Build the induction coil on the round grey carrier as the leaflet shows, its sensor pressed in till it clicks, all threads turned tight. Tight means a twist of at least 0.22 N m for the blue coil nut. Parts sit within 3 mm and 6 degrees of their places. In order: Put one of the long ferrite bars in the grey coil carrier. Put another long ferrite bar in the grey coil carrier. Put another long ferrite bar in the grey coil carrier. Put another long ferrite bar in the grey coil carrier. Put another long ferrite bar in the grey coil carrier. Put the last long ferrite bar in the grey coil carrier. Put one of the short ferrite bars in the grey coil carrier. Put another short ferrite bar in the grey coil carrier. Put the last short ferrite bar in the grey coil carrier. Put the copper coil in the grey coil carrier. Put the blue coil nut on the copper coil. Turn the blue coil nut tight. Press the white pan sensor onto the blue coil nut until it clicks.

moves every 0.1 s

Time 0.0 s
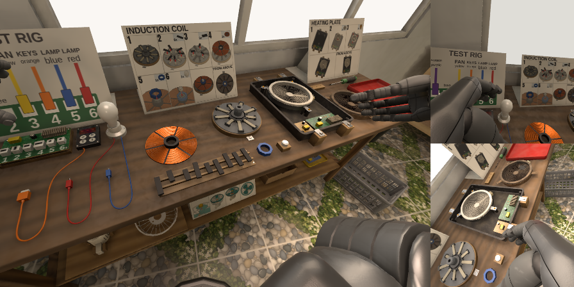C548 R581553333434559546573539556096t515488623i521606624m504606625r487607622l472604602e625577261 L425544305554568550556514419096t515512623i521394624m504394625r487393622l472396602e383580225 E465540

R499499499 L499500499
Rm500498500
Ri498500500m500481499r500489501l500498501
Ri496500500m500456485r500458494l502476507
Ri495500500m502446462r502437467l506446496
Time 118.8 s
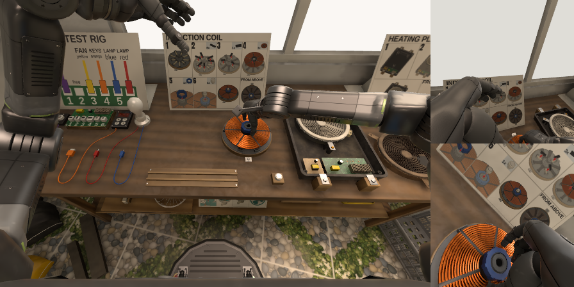C555 R528631363500600500477500597042t514508625i516586626m507544569r490542561l478541555e599560300 L482544350573568510500514401096t515512623i521394624m504394625r487393622l472396602e405579299 E500552

R504479491502494498500t502512500i499491500
R507476482503489496500t501512500i499489500
R510480474505485495500t500505500
R512488468506482495500t500505499i500494499m500500499r500500499e525490479
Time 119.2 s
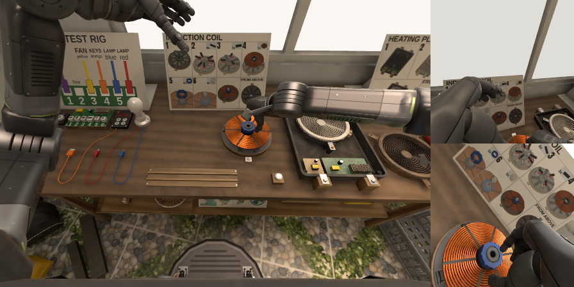C555 R531623356504600506462496592024t515520624i515575626m507544574r490540566l479539559e606555296 L482544350573568510500514401096t515512623i521394624m504394625r487393622l472396602e405579299 E500552

R514495465506481494500t500499500i500497500m499500500r499500500e525493477
R515497464506480493500t500499500i500499500r500500501e525494475
R514499464505481494500t501508499i501490498m500500499r500500499l500500499e524497474
R514499464505481494500t500502500i500498500m500500501r500501500l500500501e524497472
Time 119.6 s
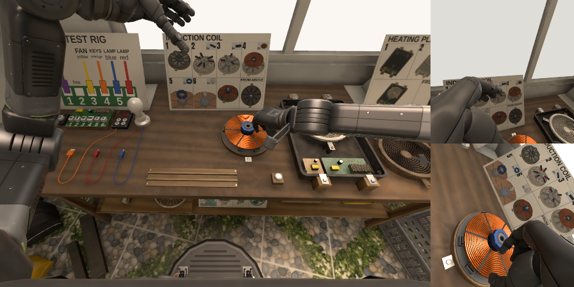C555 R537622343509598516439493579017t516524624i516568624m506543573r490540565l479539559e616553287 L482544350573568510500514401096t515512623i521394624m504394625r487393622l472396602e405579299 E500552

R514500463505481494500t500505499i500495499m501500500l501500500e522498471
R514500464506481494500t499498501i499503501m500500501r500500501l500500501e522497469
R514500464506480494500
R514501464506480494500
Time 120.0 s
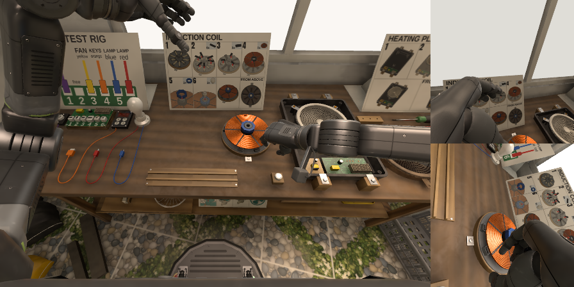C555 R543622329512595528419493558019t515523625i515570625m506543574r490540566l478539560e624552274 L482544350573568510500514401096t515512623i521394624m504394625r487393622l472396602e405579300 E500552

R514503464506481494500i500501500
R513507465506481494500
R511515470506481493500
R509522477505481493500
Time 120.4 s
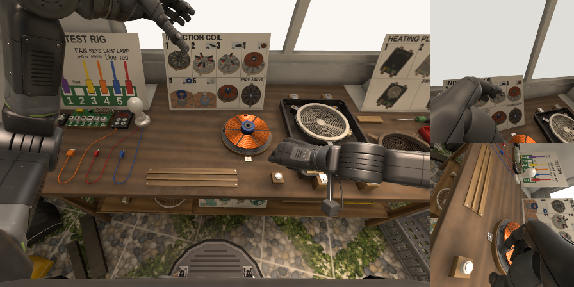C555 R548626318511591539406496535019t515522625i515571625m506543574r490540566l478539560e631553261 L482544350573568510500514401096t515512623i521394624m504394625r487393622l472396602e404579300 E500552

R505524486504484494500
R502520495503487496500
R500511499502493498500
R500504500501497499500
